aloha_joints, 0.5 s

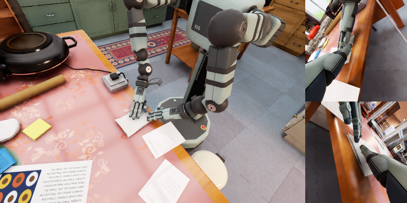R joints 98 4 28 98 -8 34 -53, 490 26 733, 15 13 -98, 73 65 20, 26, tips 47 87 62, 22 121 81, 4 130 84, -15 122 82. L joints 107 -2 -21 113 -58 28 -63, 437 163 752, 7 -6 -100, -70 71 -9, 23, tips 46 -87 62, 22 -121 81, 4 -124 91, -15 -122 82. Torso joints 693. Camera 755 405 1334, -44 -49 -76, -80 59 9
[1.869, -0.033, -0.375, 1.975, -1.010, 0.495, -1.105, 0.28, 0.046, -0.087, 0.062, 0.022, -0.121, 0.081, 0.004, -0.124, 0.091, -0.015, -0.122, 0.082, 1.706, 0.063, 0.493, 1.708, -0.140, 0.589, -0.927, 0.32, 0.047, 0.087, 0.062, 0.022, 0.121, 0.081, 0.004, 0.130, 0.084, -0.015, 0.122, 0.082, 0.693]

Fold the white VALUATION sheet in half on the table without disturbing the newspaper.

[1.974, 0.067, -0.532, 2.152, -1.106, 0.357, -1.314, 0.31, 0.046, -0.087, 0.063, 0.022, -0.121, 0.081, 0.004, -0.129, 0.086, -0.015, -0.122, 0.082, 1.699, 0.070, 0.399, 1.528, -0.301, 0.264, -1.082, 0.13, 0.047, 0.087, 0.062, 0.022, 0.122, 0.080, 0.003, 0.121, 0.093, -0.015, 0.122, 0.082, 0.692]
